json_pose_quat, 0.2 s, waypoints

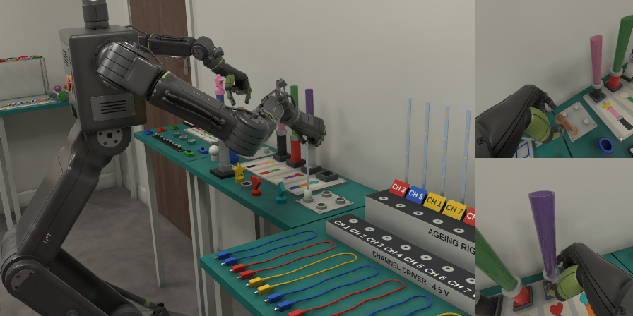R 617 -51 863, 25 54 -81, 90 -44 -1, 17, tips 15 25 124, 16 70 125, 6 43 73, -10 40 65, -22 39 58. L 515 270 945, 1 -21 -98, -100 -5 0, 21, tips 15 -21 125, 16 -71 126, 6 -43 75, -10 -40 66, -21 -39 60. Base. Camera -184 -1518 1352, 34 89 -31, 93 -37 -6
{"right": {"position": [0.617, -0.051, 0.863], "rotation": [0.169, -0.806, -0.503, -0.262], "gripper": 0.017, "thumb": [0.015, 0.025, 0.124], "index": [0.016, 0.070, 0.125], "middle": [0.006, 0.043, 0.073], "ring": [-0.010, 0.040, 0.065], "little": [-0.022, 0.039, 0.058]}, "left": {"position": [0.515, 0.270, 0.945], "rotation": [0.073, 0.722, -0.684, 0.075], "gripper": 0.021, "thumb": [0.015, -0.021, 0.125], "index": [0.016, -0.071, 0.126], "middle": [0.006, -0.043, 0.075], "ring": [-0.010, -0.040, 0.066], "little": [-0.021, -0.039, 0.060]}, "base": [0.000, 0.000, 0.000]}

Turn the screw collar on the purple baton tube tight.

{"right": {"position": [0.618, -0.049, 0.864], "rotation": [0.099, -0.902, -0.294, -0.300], "gripper": 0.002, "thumb": [0.016, 0.036, 0.121], "index": [0.016, 0.057, 0.122], "middle": [0.006, 0.043, 0.070], "ring": [-0.010, 0.040, 0.062], "little": [-0.020, 0.040, 0.056]}, "left": {"index": [0.015, -0.071, 0.126]}}
